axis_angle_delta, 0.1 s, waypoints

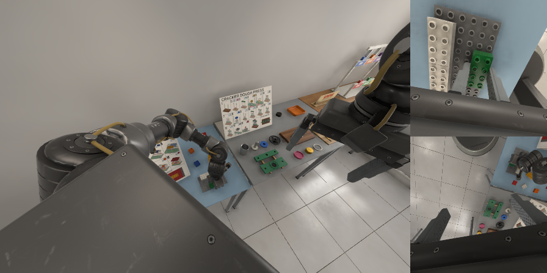R 383 -50 550, 0 0 -100, 0 100 0, 110. L 379 192 27, 1 0 -100, -50 -87 0, 31. Base. Camera 110 48 806, 50 40 -77, 62 -78 0

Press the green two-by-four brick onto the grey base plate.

right position: 0.0 0.1 0.0
left position: 0.0 0.0 0.0; rotation: -0.58 0.82 -0.01 0.4; gripper: 4.3
